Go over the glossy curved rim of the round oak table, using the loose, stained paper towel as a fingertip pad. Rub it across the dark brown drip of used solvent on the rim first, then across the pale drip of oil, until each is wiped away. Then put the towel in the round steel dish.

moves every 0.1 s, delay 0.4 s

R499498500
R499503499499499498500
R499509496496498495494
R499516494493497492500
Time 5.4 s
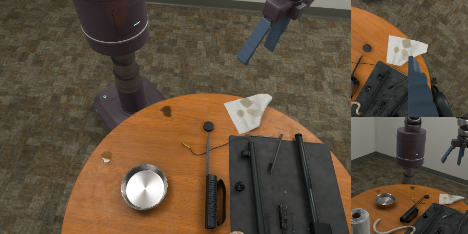C559 R575649406500600501578500562116e531539430

R501521491491496489486
R500524490490496488500
R499525490489496487490
R499524491489496487500
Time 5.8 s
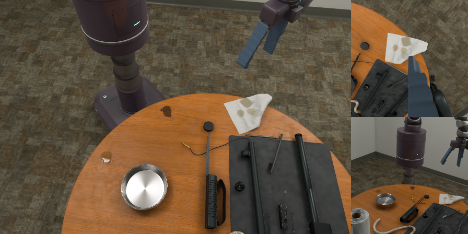C559 R576652404505600497577498564110e531539431

R499523492489496488500
R498522493489496489491
R498520495490497490500
R498519497491497491500
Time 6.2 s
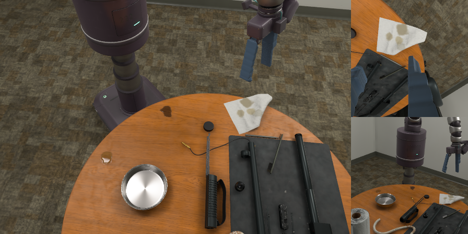C559 R576664400523596485572493569091e529541436

R498521498491497491494e488530485
R500523497490497489500
R501527497490496488500
R501527496489495487500
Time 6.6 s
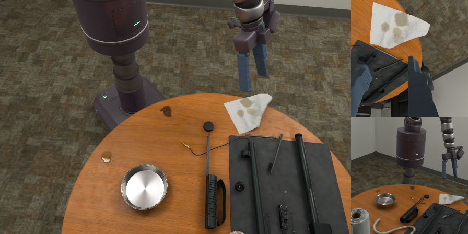C559 R576674397539589475567492574082e525548430

R499528496489495486500
R499527498489496486500
R498528500491496487500
R499525500493497490500
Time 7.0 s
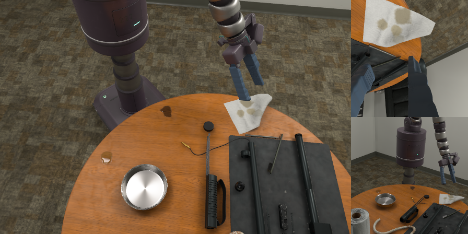C559 R576685395553578466561493579076e519563421

R500520500496499494500
R499516500498500497500
R498512501
hold
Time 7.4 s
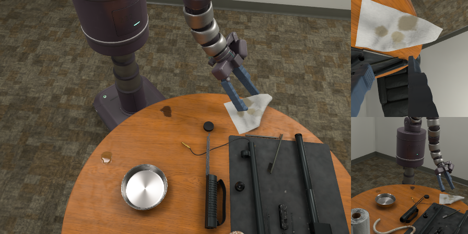C559 R576698393568562461554494584076e516588416

hold
hold
hold
hold
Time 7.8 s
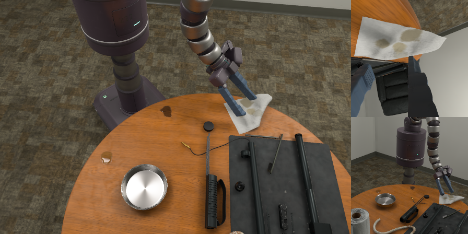C559 R576705394571558460553494584076e517600417

hold
R499497500
hold
R499497500
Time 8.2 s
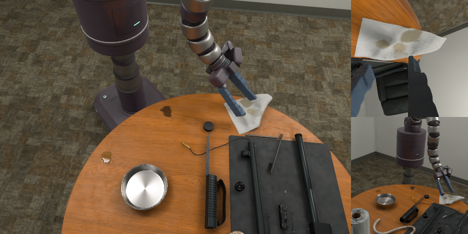C559 R576705393571558459553494584076e517600418

hold
hold
R499499500
R499505500
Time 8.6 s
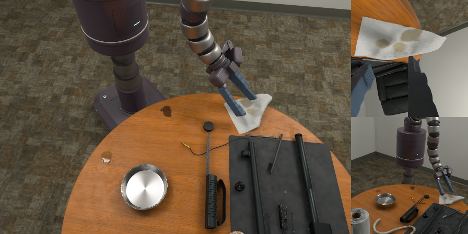C559 R576705393571558459554494584076e517600417

R499513501
R499514501
R499511500
R499509500
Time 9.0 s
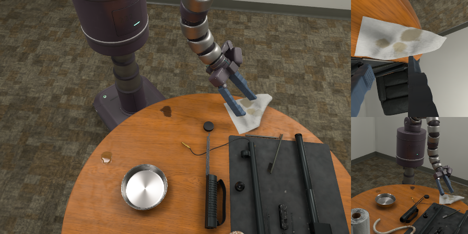C559 R576705393571558459553494584076e517600417

R498506501
R498503501
R499501501
R500501500
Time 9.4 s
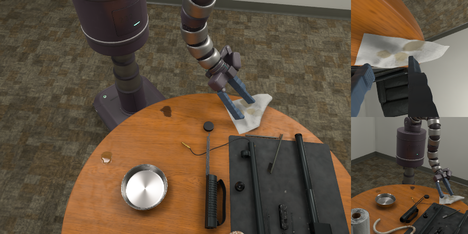C559 R576711393571558459553494584076e518606419

R500501500
R499501501
R499501501
hold
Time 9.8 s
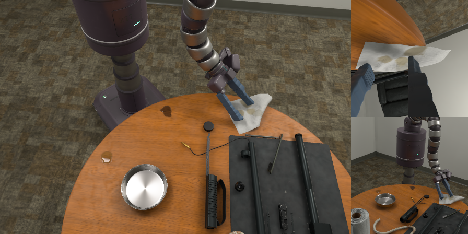C559 R576713393571558459553494584076e519608419

R499501500
hold
hold
R499500500501500499491
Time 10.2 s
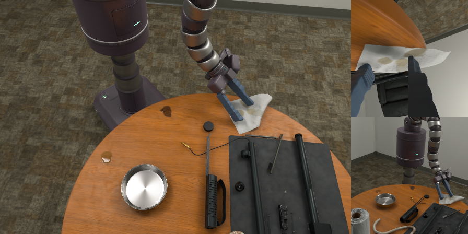C559 R576714393571558459553495584076e519609420

R499500500500500500500
R499500500500500500483
R499500501
R499500501501500500491
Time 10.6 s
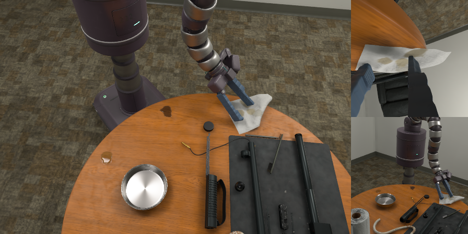C559 R576714393570558459553495584076e520609421

hold
R499500501501500499492
R499500500502500499500
R499500500502500499491
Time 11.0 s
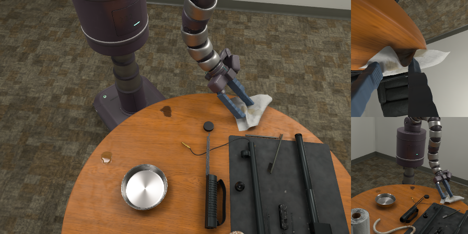C559 R576714393570558458553496584056e520610421

R499500500502500499500
R499500500503500498492
R499500500505499497500
R499500500506499497491
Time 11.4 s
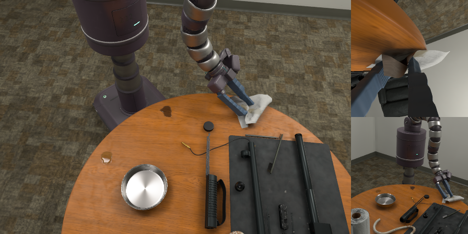C559 R576714393571558459554494584039e519610420

R498500500506500496500
R499500500505500496493
R499501500
hold
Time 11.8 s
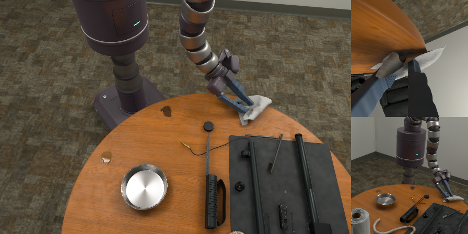C559 R576714393573557462553488584022e517610418

R499501500501500500500
R499501500501500500491
hold
R499501500500500501500
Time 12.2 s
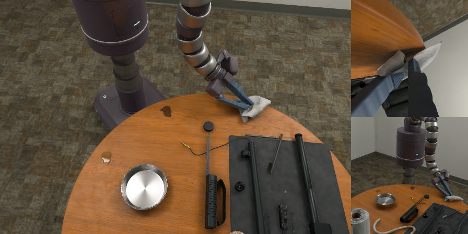C559 R576714393575556465552481583009e515611414

hold
hold
hold
R499502500
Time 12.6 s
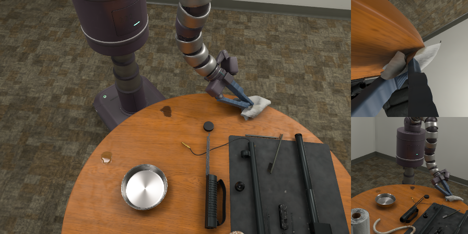C559 R576714393575556466552480583002e514611414

hold
hold
hold
hold
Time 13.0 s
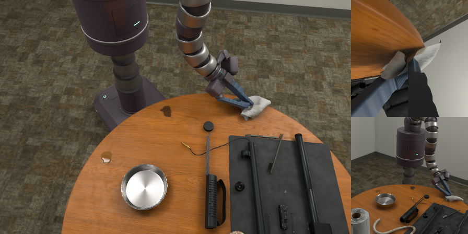C559 R576714393575557466552481583002e515611414

hold
R499501500
R499497500e501497501
R499489500e501490501
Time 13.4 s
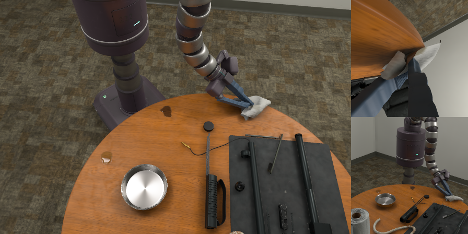C559 R576714393575557466552481583002e515611414

R499479500e501481500
R499473500e500475499
R499473500e499476499
R499475500e500478500
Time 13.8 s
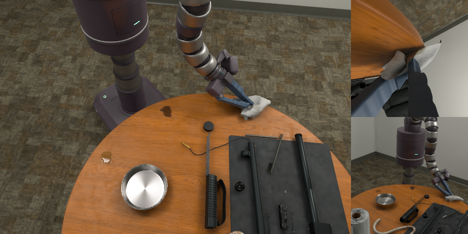C559 R576713393575557466552481583002e515610414

R499478500e501481500
R499483500e502485501
R499491501e502493502
hold
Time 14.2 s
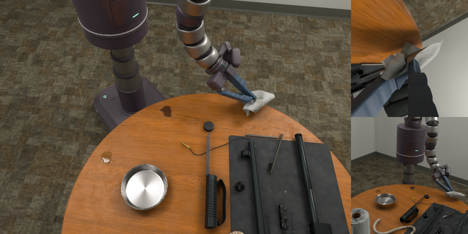C559 R576703393575557466552481583002e514600414

hold
hold
hold
hold
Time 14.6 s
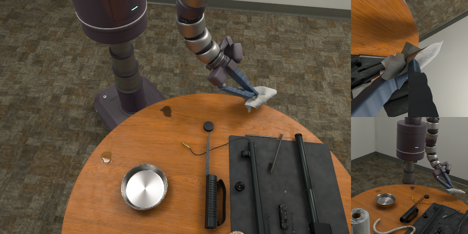C559 R576698393575557466552481583002e515593414

hold
R488498500500502500500
R476498500500504501500
R464500501500505501500
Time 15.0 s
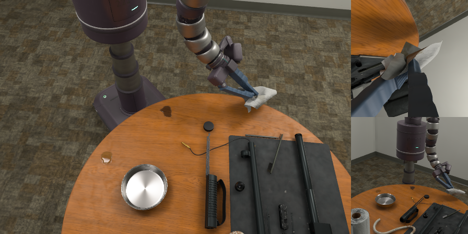C559 R576698393575557466552481583002e515594414

R456502501500507501500
R453503500500508501500
R451504500500508502500
R451505500500507502500
